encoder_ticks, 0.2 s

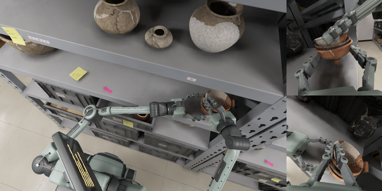R joints -10 108 56 74 -57 77 -26, 539 -475 1312, 82 38 -44, 47 -87 13, 7. L joints 107 -24 -69 54 -119 26 32, 542 -478 1256, 39 -92 -3, -92 -40 0, 99. Torso joints 287. Camera 90 -302 2023, 47 14 -87, 30 -95 1
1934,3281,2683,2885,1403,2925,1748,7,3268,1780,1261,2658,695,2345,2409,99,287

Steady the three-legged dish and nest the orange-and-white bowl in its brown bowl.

1934,3280,2682,2886,1403,2925,1748,0,3268,1778,1261,2653,700,2344,2403,99,287
